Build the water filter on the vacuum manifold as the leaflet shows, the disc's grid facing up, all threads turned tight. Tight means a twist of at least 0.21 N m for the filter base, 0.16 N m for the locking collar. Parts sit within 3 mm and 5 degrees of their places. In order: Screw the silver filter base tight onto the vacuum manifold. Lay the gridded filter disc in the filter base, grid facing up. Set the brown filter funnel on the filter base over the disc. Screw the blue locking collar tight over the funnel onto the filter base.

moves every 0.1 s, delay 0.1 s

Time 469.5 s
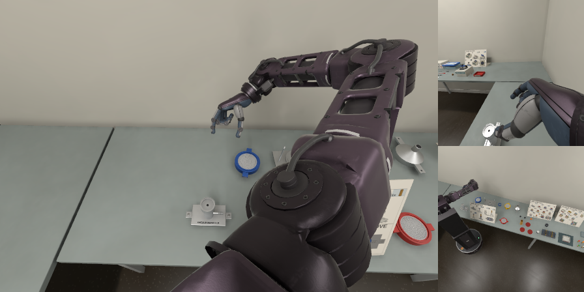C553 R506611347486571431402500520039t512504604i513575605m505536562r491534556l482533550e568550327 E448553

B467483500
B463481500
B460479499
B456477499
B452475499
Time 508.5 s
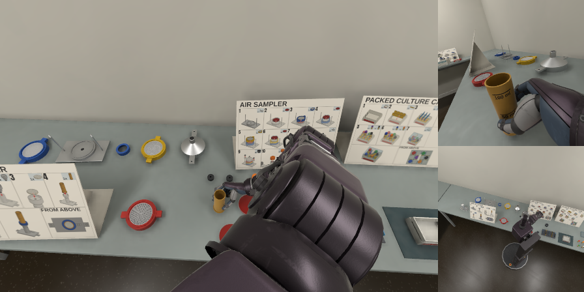C553 R502682324442559444431500572034t513515605i520561605m505562605r492534552l482534547e553594321 E448553

R489453494500494500500
R487450492500493500500r500500498l500500498
R486449491500492501500
R486449491499492501500
R486449491499492501500r500501498l500501499
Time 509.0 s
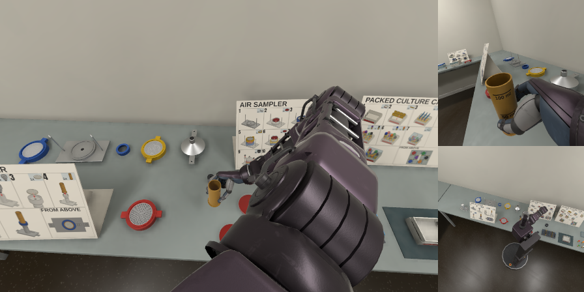C553 R497658321448560439424500565034t513515605i520561605m505562605r492534550l482533545e561573329 E448553

R486449492500492501500
R486448492500492500500
R486450491499492500500
R486452491499493500500r499501499l500501499
R488458493500493500500
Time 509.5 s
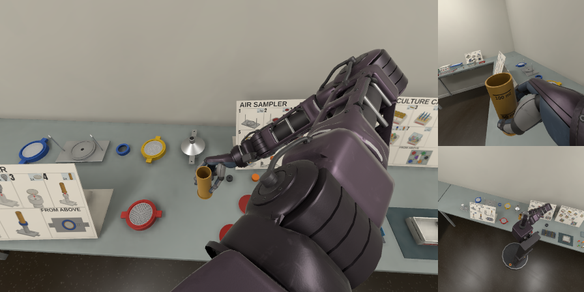C553 R490632317457559432415500553034t513515605i520561605m505562605r492534548l482534544e568555328 E448553

R490465494500494501500
R492473495499496501500
R494481496499497500500
R496488497
hold
